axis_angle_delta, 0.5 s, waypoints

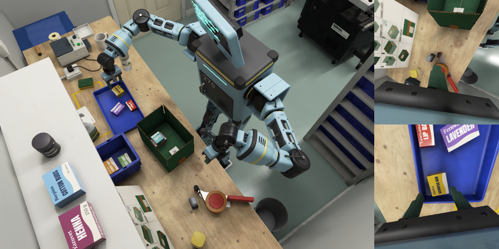R 451 -505 91, -1 0 -100, 100 5 -1, 66. L 405 298 308, 34 -9 -94, -94 0 -34, 0. Base. Camera 722 586 1398, -29 -39 -87, -78 63 -2

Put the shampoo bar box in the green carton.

right position: 0.1 0.0 -0.4; rotation: -0.11 -0.99 -0.12 0.4
left position: 0.0 0.0 -0.1; rotation: -0.02 0.99 0.12 0.1
base: 0.0 0.0 0.0
